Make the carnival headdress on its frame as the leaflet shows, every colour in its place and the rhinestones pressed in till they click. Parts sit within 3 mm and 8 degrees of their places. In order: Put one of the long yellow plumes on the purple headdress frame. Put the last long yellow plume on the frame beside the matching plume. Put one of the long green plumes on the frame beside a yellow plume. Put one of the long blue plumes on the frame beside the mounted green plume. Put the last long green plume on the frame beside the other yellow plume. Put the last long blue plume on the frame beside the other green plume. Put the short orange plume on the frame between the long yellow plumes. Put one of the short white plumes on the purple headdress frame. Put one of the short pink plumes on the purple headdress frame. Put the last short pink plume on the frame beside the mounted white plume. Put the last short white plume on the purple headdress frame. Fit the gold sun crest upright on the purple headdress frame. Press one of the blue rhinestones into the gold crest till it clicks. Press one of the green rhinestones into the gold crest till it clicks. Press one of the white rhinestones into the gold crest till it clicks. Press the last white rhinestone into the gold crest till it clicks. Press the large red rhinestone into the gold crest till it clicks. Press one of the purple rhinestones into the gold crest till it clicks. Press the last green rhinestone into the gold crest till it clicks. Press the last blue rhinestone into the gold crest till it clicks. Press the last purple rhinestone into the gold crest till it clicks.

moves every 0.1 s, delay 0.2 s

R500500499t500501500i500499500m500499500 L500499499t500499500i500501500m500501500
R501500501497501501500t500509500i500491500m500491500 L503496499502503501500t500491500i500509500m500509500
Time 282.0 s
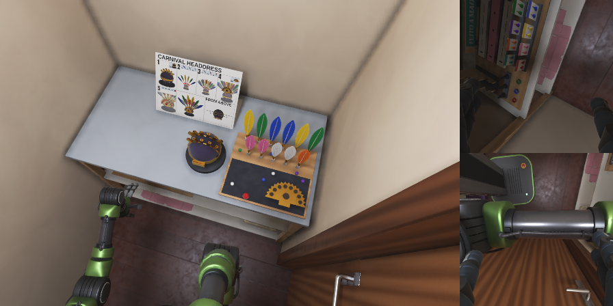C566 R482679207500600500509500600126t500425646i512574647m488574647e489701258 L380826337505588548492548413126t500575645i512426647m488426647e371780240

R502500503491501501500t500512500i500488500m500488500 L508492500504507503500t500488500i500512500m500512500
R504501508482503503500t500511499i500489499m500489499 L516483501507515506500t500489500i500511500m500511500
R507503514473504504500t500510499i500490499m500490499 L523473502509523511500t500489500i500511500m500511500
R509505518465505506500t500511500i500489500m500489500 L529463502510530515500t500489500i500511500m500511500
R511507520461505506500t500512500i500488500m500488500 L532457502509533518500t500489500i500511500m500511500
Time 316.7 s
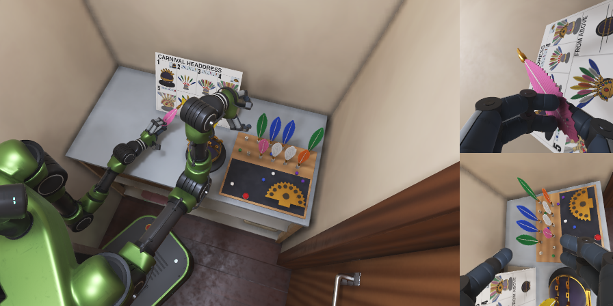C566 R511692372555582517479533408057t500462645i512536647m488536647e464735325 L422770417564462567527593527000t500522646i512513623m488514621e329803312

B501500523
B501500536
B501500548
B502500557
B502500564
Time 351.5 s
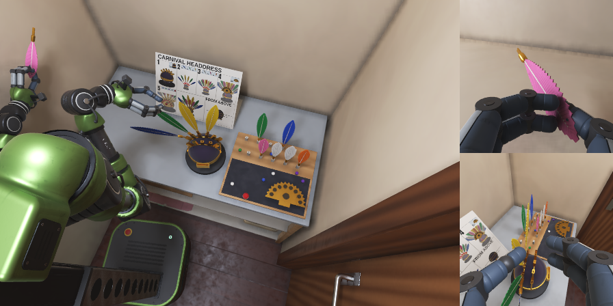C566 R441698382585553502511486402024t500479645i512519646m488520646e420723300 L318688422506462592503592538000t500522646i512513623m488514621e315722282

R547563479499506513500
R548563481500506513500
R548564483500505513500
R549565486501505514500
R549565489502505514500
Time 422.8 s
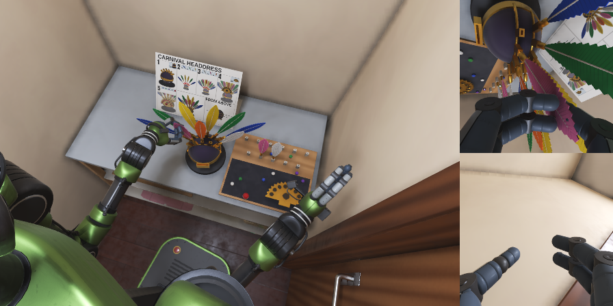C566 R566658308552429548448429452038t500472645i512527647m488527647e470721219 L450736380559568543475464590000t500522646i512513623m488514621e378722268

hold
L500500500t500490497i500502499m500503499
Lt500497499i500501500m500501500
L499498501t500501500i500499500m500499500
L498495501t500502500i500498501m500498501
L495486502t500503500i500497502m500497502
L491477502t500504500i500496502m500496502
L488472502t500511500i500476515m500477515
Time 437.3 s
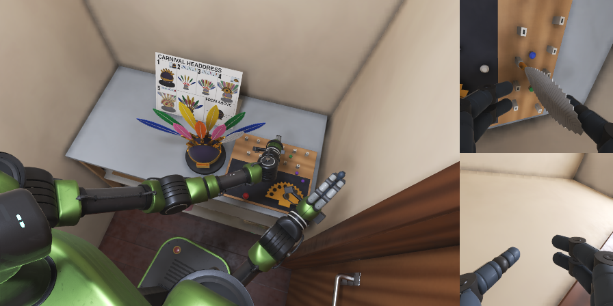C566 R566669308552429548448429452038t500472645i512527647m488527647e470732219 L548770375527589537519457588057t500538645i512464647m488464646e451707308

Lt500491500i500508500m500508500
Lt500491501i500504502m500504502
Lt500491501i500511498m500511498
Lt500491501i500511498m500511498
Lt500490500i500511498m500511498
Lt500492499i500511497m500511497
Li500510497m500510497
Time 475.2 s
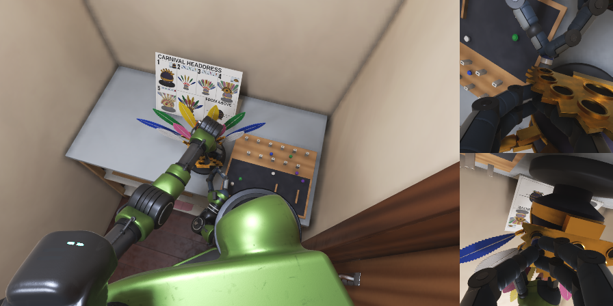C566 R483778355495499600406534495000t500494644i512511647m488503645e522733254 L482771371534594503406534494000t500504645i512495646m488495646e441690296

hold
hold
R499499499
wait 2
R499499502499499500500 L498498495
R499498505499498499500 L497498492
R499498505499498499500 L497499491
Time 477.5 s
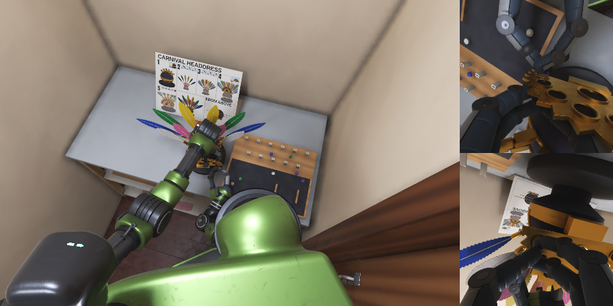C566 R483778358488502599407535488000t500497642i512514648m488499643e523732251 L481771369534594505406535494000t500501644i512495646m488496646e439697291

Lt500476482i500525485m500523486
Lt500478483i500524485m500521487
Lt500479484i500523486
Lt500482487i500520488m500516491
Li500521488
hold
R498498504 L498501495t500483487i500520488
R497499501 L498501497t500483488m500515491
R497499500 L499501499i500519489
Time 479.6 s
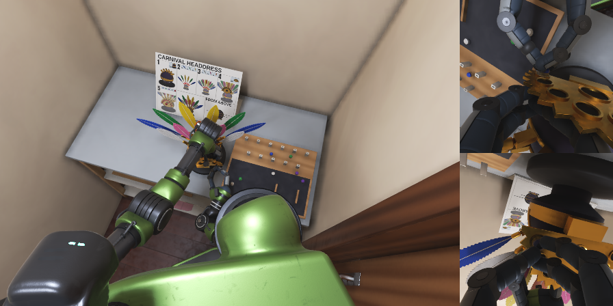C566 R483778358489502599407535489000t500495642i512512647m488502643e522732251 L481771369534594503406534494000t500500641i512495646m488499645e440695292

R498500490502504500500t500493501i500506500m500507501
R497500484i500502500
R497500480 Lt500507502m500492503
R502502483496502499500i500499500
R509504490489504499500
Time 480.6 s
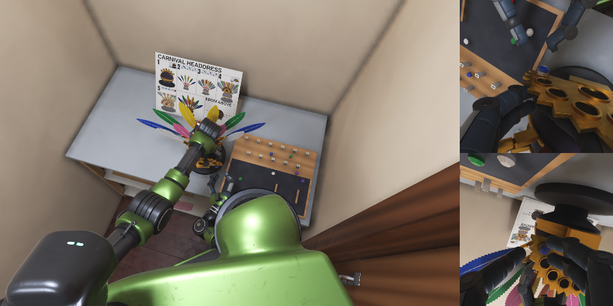C566 R490783351501527596405532493024t500479645i512520646m488520646e530730247 L481771369534594503406535494000t500505641i512495646m488494646e440695292

R525510501462509511500 Lt500486491i500515492m500514492
R521507504462507511500 Lt500492496i500509496m500508496
R519505505463507511500 Lt500498499i500505498m500504499
R518503508462506511500 Lt500503501i500500501m500499501
R517502509462506510500 Lt500509504i500495502m500495503
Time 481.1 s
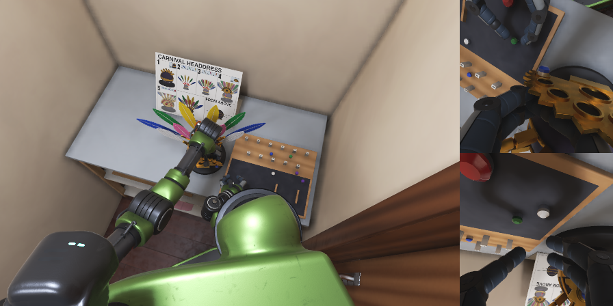C566 R502789351505576565401511493024t500479645i512520646m488520646e519730240 L481771369534594504406535494000t500497638i512498644m488499644e440695293

R515501510464505510500 Lm500495503
R512500510467504508500 Lm500495502
R509499509472503506500 Lm500497501
R506499508477502505500 Lt500498499i500502499m500503498
R504505504486501503500 Lt500484491i500513494m500515492
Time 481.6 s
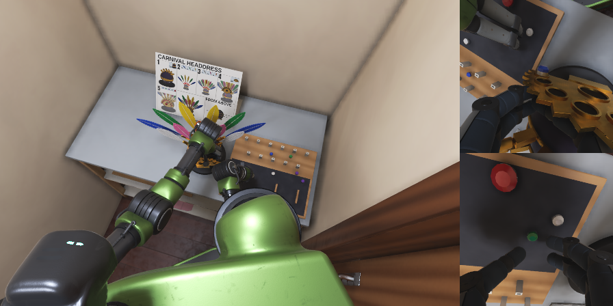C566 R509791355495599516400494500024t500479645i512520646m488520646e507735263 L481771369534594503406534494000t500505642i512494646m488493647e440695292

R501513502 Lt500473482i500522487m500524486
R500513499 Li500521487m500521487
Lt500485490i500514492m500514492
Lt500492495i500509496m500509496
Lt500497499i500504499m500504499
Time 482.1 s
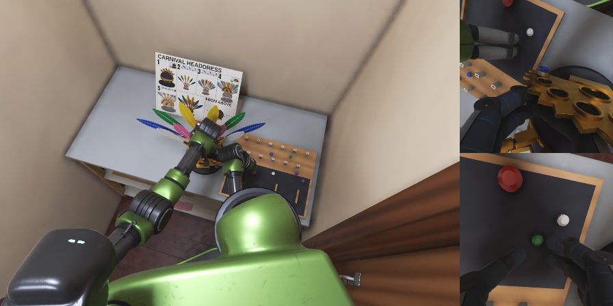C566 R510795357491600500400491503024t500479645i512520646m488520646e506735271 L481771369534594504406534494000t500497638i512499643m488500643e440696292

Lt500503502i500499501m500499501
Lt500508504i500495503m500495503
R498500500 Lt500508503i500495502m500495502
R496501501
R496504501 Lm500497501
R498507501 Lt500497500i500502499m500503499
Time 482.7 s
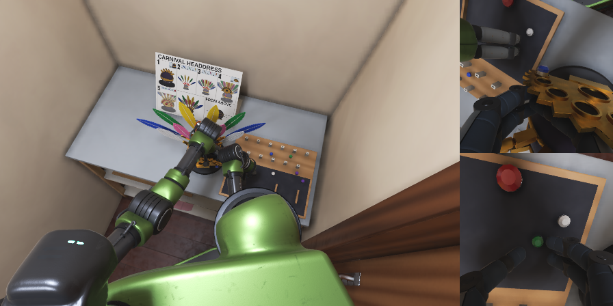C566 R510795357491600500400491503024t500479645i512520646m488520646e506735271 L481771369534594503406534494000t500501640i512496646m488496646e440696292

R499507500 Lt500483492i500513494m500514493
R500505499 Lt500473482i500523487m500523486
R500502499 Lt500476483i500522487m500522487
Lt500485490i500515492m500515492
Lt500491495i500509495m500509495
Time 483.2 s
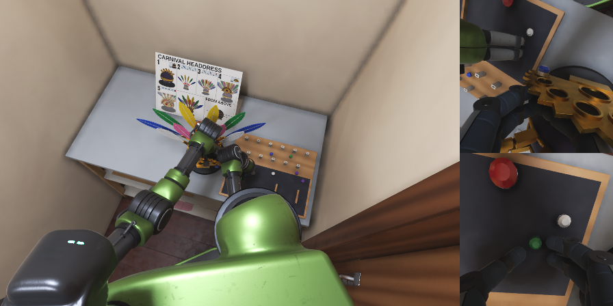C566 R509798357491600500400491503024t500479645i512520646m488520646e506735272 L481771369534594504406535494000t500497638i512498644m488499644e440696292

Lt500497498i500504498m500504498
Lt500502501i500500501m500500501
Rt500503500i500497500m500497500 Lt500508504i500495503m500495503
Rt500505500i500496500m500495500
Ri500496500
Rt500505500i500496500m500495500
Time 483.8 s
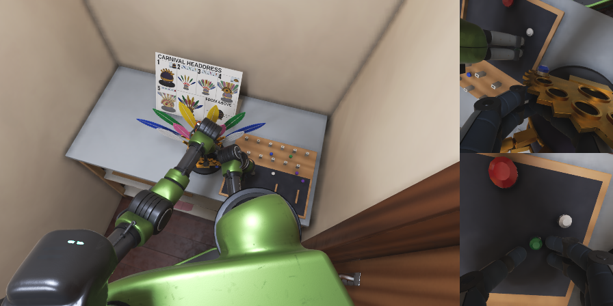C566 R509798357491600500400491503021t500480645i512519646m488519647e506735272 L481771369534594504406534494000t500501640i512496646m488496646e440696292

Rt500505500i500496500m500495500 Lt500504501
Rt500505500i500496500m500495500 Lt500498498i500502498m500503498
Rt500505500i500496500m500495500 Lt500484491i500513493m500514493
Rt500505500i500496500m500495500 Lt500473482i500522486m500523486
Rt500505500i500496500m500495500 Li500521487m500522486
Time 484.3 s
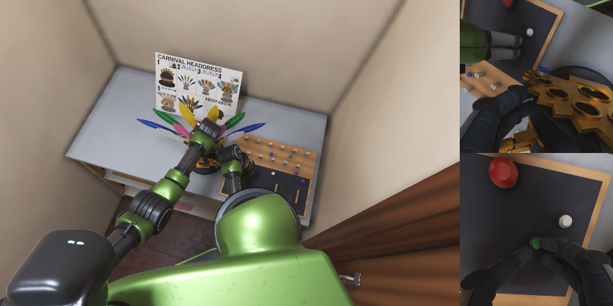C566 R509798357491600500400491503006t500489645i512512646m488511647e506735272 L481771369534594503406535494000t500502640i512496646m488496646e440696292

Rt500505500i500495500m500495500 Lt500485490i500515492m500515491
Rt500503499i500498499m500498499 Lt500492495i500509496m500509496
Rt500504497i500497498m500498498 Lt500497499i500504499m500504499
Lt500503502i500500501m500500501
Rt500505498i500494498m500497499 Lt500508504i500495503m500495503
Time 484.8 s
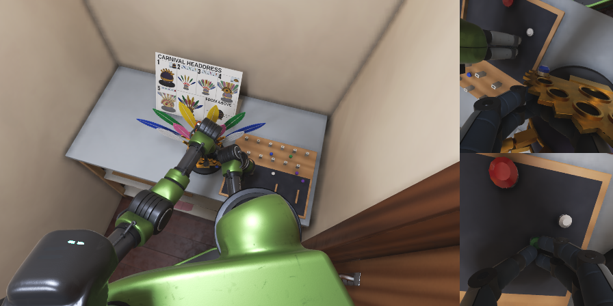C566 R509798357491600500400491503000t500493645i512510647m488505646e506735272 L481771369534594504406535494000t500498639i512498645m488499645e440696292

Rt500506498i500493498m500496499 Lt500508503
Rt500507498
Ri500492497m500496499
Rt500508497i500491497m500496499 Lt500498499i500501499m500502499
Rt500509496m500495498 Lt500484491i500512493m500513492
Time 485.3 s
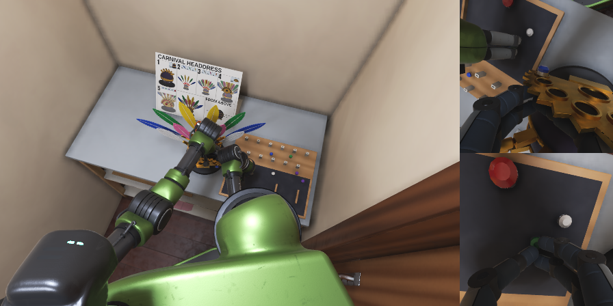C566 R509798357491600500400491503000t500494645i512511647m488503645e506735272 L481771369534594503406534494000t500506642i512494647m488494647e440696292

Ri500490496 Lt500473482i500522486m500523485
Li500521487
Lt500485491i500515492m500514492
Lt500492496i500509496m500509496
Lt500498499i500504499m500504499
Lt500503501i500500501m500499501
Lt500509504i500495503m500495503
hold
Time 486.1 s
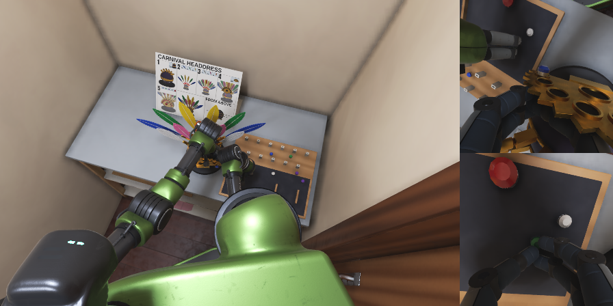C566 R509798357491600500400491503000t500494645i512511647m488502645e506735272 L481771369534594504406534494000t500498638i512497645m488498645e440696292

Lm500496502
hold
R499499499 L500499501500500498500t500497499i500502498m500503498
R499498499 L500500503500500497500t500483491i500513492m500514492
R499495499 L498500503500500494500t500473482i500522486m500523486
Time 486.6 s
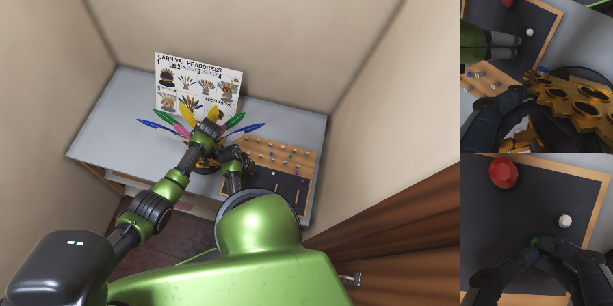C566 R509798357491600500400491503000t500494645i512511647m488502645e506735272 L481771369534594503406535494000t500506642i512494647m488494647e440695293

R500492499 L496500501500500492500t500475483i500521487
R500483499500501500500 L494500500500500489500t500485490i500514492m500515492
R500476499 L494500499500500488500t500491495i500509496m500509496
R497478499504500498500 L494499499500500488500t500497498i500504499m500504498
R494486499511498494500 L494500498500500489500t500503501i500499501m500500501
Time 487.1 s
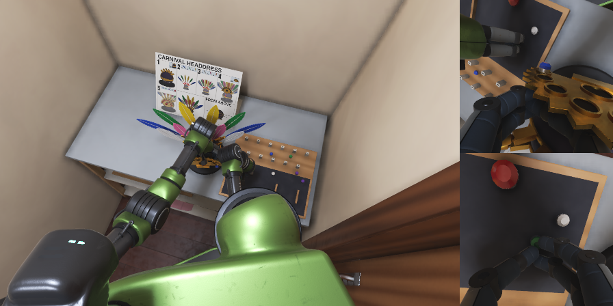C566 R509795357491600500400491503000t500494645i512511647m488502645e506735272 L480771371545589503411545494000t500497638i512499643m488499644e435699292

R489493497522496490500 L496500498500500491500t500508504i500495503m500495503
R485494494530495486500 L497499499500500494500i500495503
R483492491536493485500 L498498498500500496500t500506503m500496502
R482489490538491484500
R482487488539489484500
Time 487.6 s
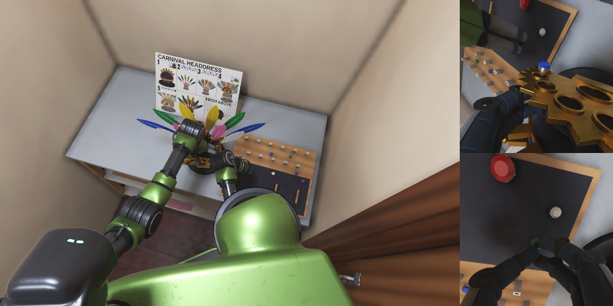C566 R506789357504596527400504499000t500494645i512511647m488502645e510734256 L479771371557582503418557494000t500502641i512495647m488496647e431703290

R481486488539489485500 Lt500491495i500508495m500508495
R479485487539488487500 Lt500478486i500519489m500519489
R477484487539487488500 Lt500472480i500524485m500524485
R473482487540486489500 Lt500481487i500518490m500518490
R470480487540485490500 Lt500489493i500511494m500511494
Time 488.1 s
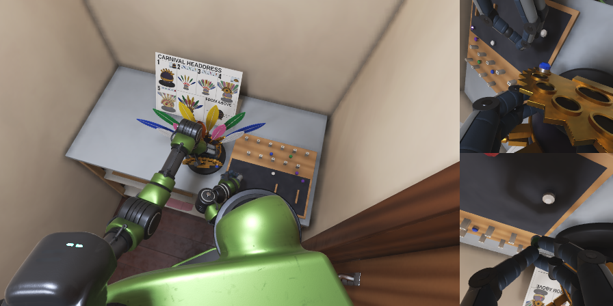C566 R499784354515567572404528493000t500494645i512511647m488502645e523731245 L479771370558582503419558493000t500500639i512497645m488497645e430703290

R467481490536485492500 Lt500495497i500506497m500506497
R466483493531486493500 Lt500501500i500501500m500502500
R470487498524489495500 Lt500506503i500496502m500497502
R476491502518492496500 Lt500508504i500494503m500494503
R487494509
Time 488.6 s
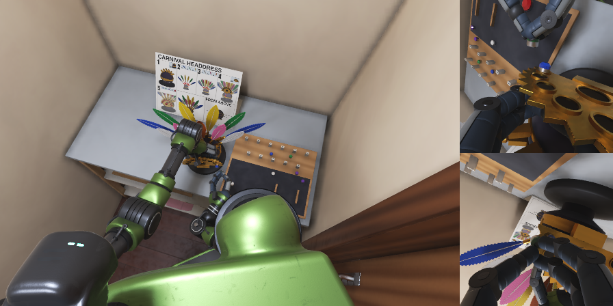C566 R486775350503516599412546495000t500494645i512511647m488502645e529731251 L478771371558582503418558493000t500498638i512498644m488499644e430703290

R496497514 Lt500507503
R501499512
R501499506 Lt500498499i500503499m500503499
Lt500483491i500514493m500514493
Lt500508503i500500501m500500501
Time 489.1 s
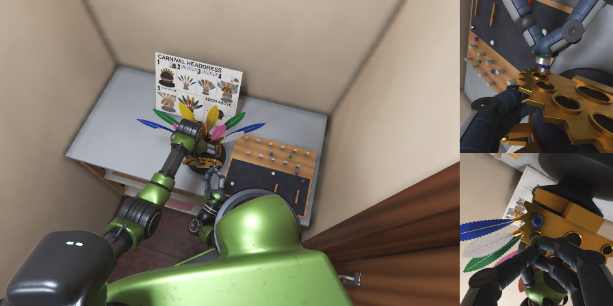C566 R480772354496501600414550496000t500494645i512511647m488502645e523733254 L478771371558582503419558493000t500506642i512493647m488493647e430703290

Lt500508504i500498502
hold
R499499502501500500500 L499500497m500499500
R498499504502500500500 L499501495t500500501i500501500
R498499505 L498501494m500501500
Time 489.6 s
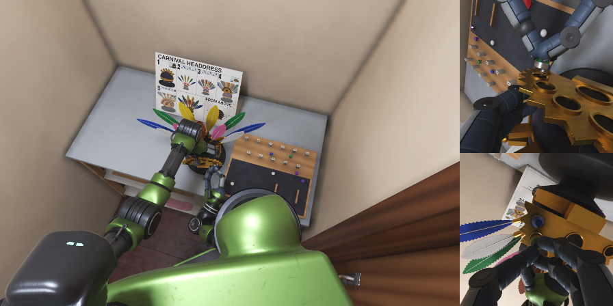C566 R480772355496501600414550496000t500494645i512511647m488502645e523733254 L478771371558582503419558493000t500509644i512494647m488494648e430703290

R499499504 L499500495t500499501m500501500
R499499503 Lt500498501
Lt500497500i500501499
Lt500494497i500507497m500507497
Lt500482489i500517491m500517491
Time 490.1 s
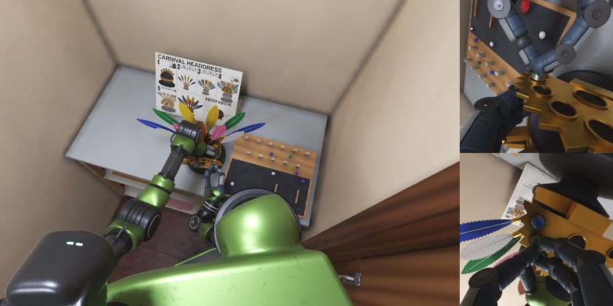C566 R479772357496499600414550497000t500494645i512511647m488502645e521733255 L478772369558582503419558493000t500508645i512494647m488495647e430705289

R500499500 Lt500473481i500525485m500525485
Lt500477485i500522487m500520488
Lt500487492i500515492m500513493
Rt500511494i500488495m500494497 Lt500494496i500509495m500507496
R501498501499496499500t500521487i500480490m500486492 Lt500499500i500504498m500502499
